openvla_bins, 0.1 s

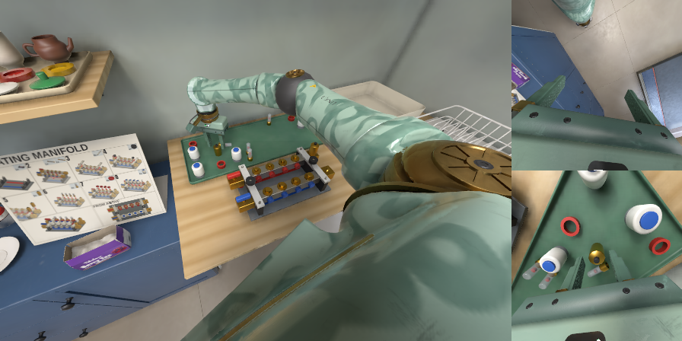R -154 -102 681, 3 64 77, -96 -18 19, 46. L -446 395 46, -1 64 76, -31 73 -61, 110. Base. Head -42 50. Camera 1412, 0 -64 -77

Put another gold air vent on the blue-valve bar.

128 131 131 128 128 128 106 128 128 128 128 128 128 255 128 128 128 128 128
